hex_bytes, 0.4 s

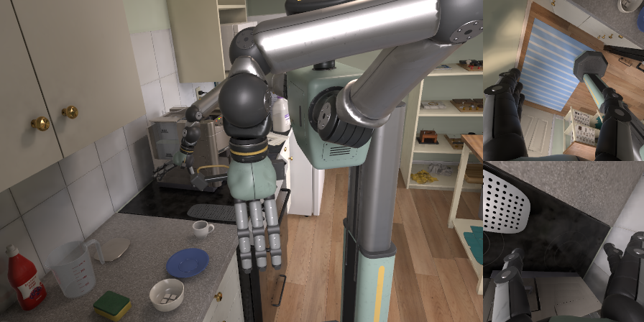R -344 651 1298, -41 91 -5, -89 -41 -18, 126, tips 0 -75 145, 23 101 130, 0 73 146, -23 103 129. L -4 348 473, 0 100 0, -7 0 100, 126, tips 0 76 145, 23 -74 147, 0 -74 147, -23 -74 147. Base. Camera 790, -3 41 91, 100 9 0

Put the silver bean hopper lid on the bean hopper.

8007B88838008008000008008008008008008008008008008008008008027FC802800800800000800800800800800800800800800800800800800800800
